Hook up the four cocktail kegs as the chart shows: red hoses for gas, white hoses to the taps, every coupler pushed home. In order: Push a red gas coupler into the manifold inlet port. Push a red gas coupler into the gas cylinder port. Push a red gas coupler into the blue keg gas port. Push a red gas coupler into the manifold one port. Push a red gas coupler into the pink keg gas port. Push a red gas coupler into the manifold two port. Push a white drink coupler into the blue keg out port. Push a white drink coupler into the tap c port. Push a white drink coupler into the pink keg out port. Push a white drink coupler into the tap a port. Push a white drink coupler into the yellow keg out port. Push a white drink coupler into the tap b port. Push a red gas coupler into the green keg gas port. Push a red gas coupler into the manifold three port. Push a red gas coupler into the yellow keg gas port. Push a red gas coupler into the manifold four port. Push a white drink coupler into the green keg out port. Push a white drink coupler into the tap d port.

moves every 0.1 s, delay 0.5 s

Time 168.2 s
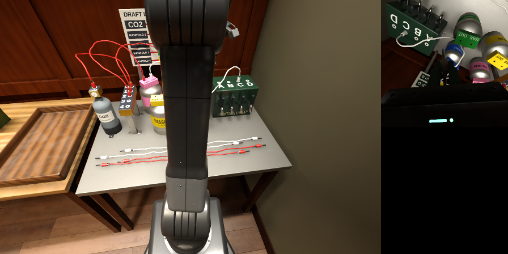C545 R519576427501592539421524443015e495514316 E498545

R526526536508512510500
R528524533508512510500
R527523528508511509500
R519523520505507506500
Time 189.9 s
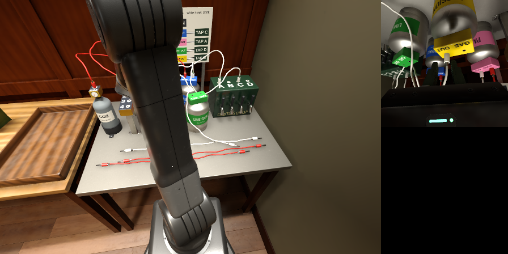C545 R462609411522580557403511521026e479512306 E498545

R528518490489488493500
R529519491489487494500
R529520491489487494500
R530521491489487493500
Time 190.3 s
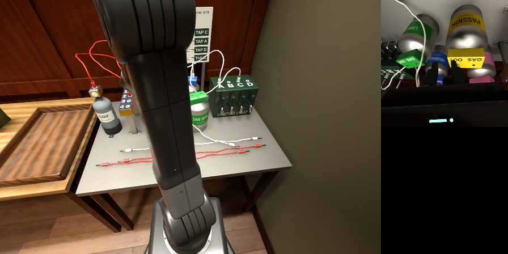C545 R471613405519587546402522499020e482512305 E498545

R530521491489487493500
R529521492489488493500
R529520492489488493500
R530520492489487494500
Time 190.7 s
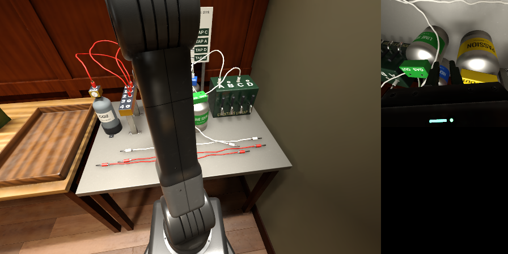C545 R484622401520592535407529476020e484513309 E498545

R530521491490487494500
R530521491490488493500
R529521492489488493500
R529521492489488493500
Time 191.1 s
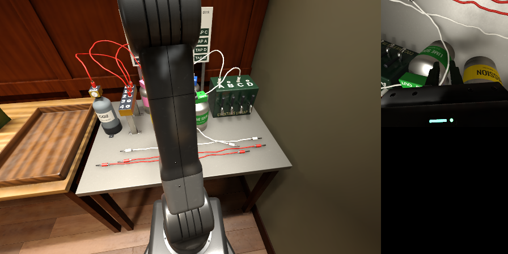C545 R497631397524594523417532454020e485515317 E498545

R529521492489488493500
R529520492489488493500
R528520492489488493500
R527520492489488493500
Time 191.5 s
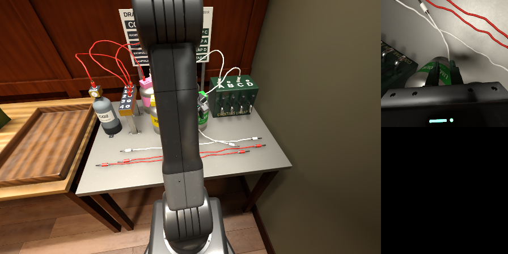C545 R510641394529595512431530433020e487518326 E498545

R526520493488488493500
R524519493488489493500
R522518494488489492500
R520516494488489492500
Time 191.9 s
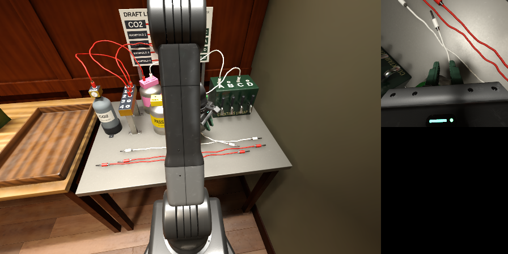C545 R522649391536593503446524419020e490522334 E498545

R517515496489491493500
R510509497494495495500
hold
hold
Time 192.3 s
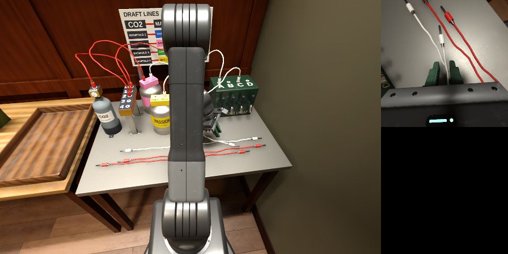C545 R534659388547588493466510407020e494531348 E498545

R500499499500500500500
hold
hold
R510507498500503500500
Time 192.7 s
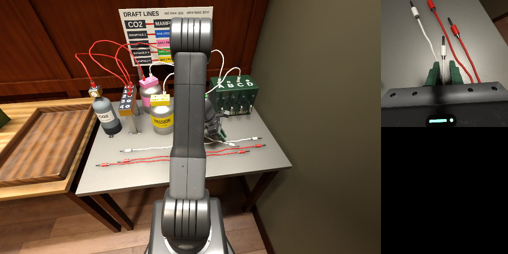C545 R540665386556582487477500403020e495536354 E498545

R520514496500505500500
R520516496500505500500
R514514496500504500500
R509512497
R506510498
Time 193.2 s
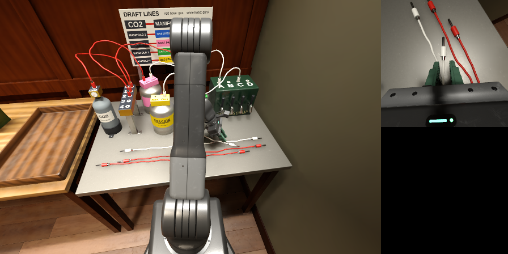C545 R541665386556582487477500403020e497537355 E498545

R503505499
hold
hold
R500501499500500500480
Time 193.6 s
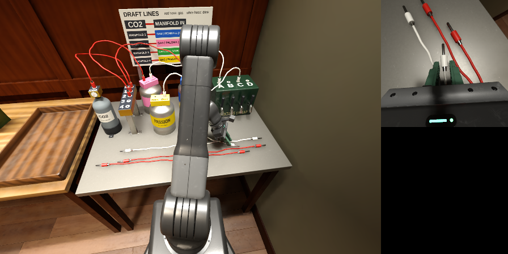C545 R549672385555582482470500405020e502542360 E498545

hold
hold
hold
hold
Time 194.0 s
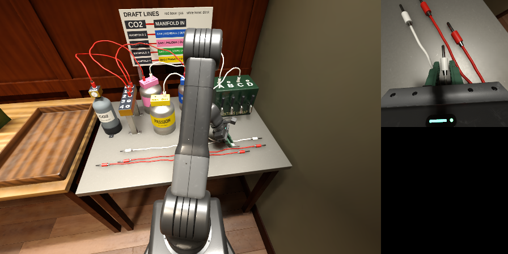C545 R550674385555582483470500405020e503543361 E498545

hold
R500486500
R499470502501500501500
R497458506503502504500
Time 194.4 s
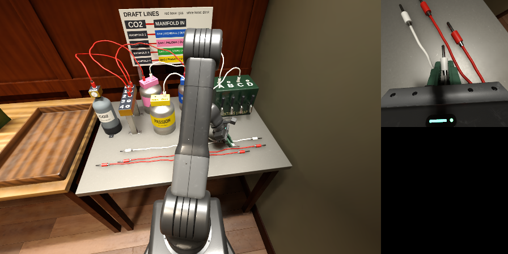C545 R550674385555582483470500405014e503543361 E498545

R495455512506504507500
R493456517509505510500
R491459521510506512500
R491462523510507513500
R491465524511506513500
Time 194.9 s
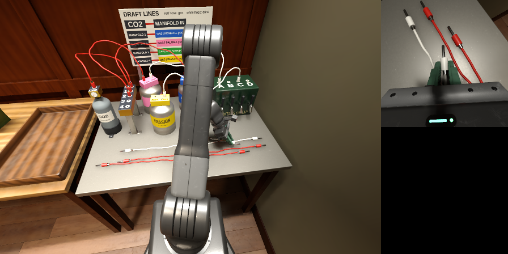C545 R550666385553583483470501405014e502535353 E498545

R490466525511506513500
R490467526511506513500
R490469526511507513500
R490470526511507513500
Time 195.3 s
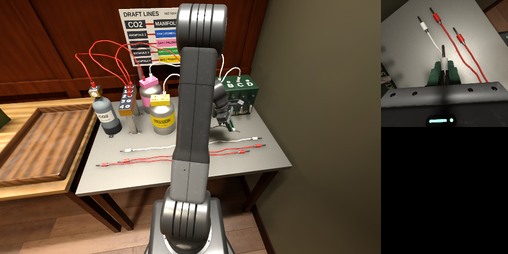C545 R547649393541591490463507408014e501527342 E498545

R491470526511506513500
R492470525511506514500
R492471525511506514500
R492472525511506513500
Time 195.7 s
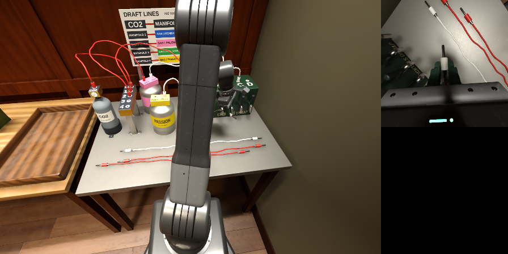C545 R542632406519598505450514414014e502521332 E498545

R493473525511507513500
R493473525511507513500
R494474525511506513500
R495475525511506513500
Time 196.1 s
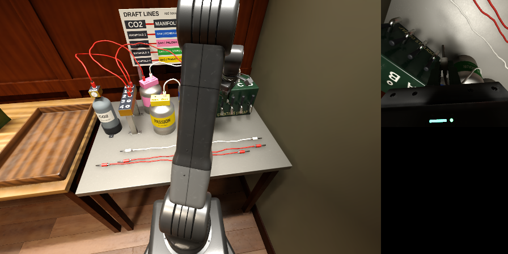C545 R539621416503598518440516421014e503520330 E498545

R497477525511506514500
R500480526512506514500
R505486528512507513500
R511492531511507513500
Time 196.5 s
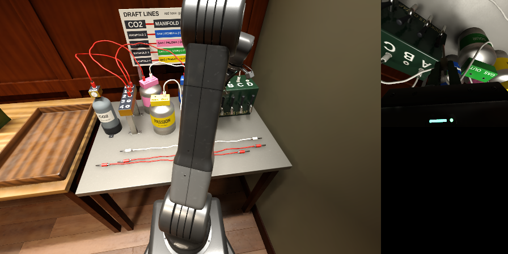C545 R535608429485592536429515432014e506520329 E498545

R520500534511506513500
R527508535511506512500
R528516532510506511500
R525521526508505509500
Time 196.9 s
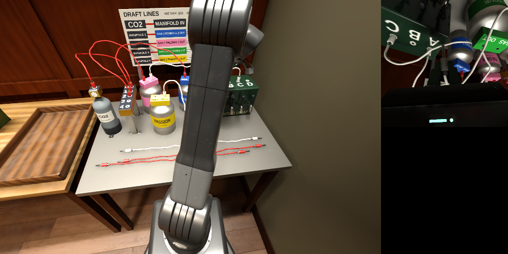C545 R535598441471580553420511441014e510523332 E498545

R518524517505503505500
R510522509502501502500
R502513503
R500504500
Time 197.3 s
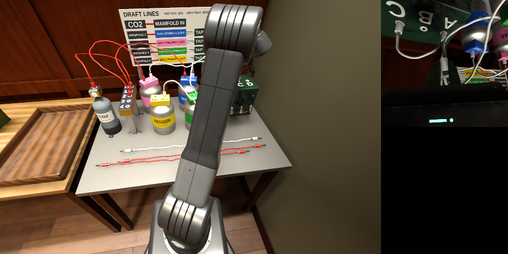C545 R544600457463564568413503450014e520532343 E498545

hold
hold
hold
hold
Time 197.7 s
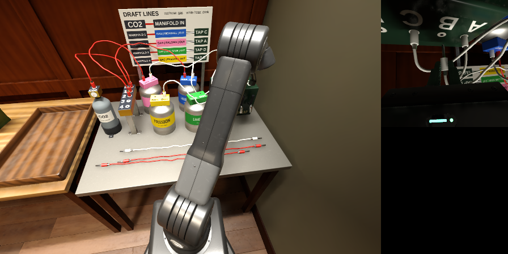C545 R551610464461557573412500453014e526539349 E498545

R497498499
hold
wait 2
R498504501
R497509502
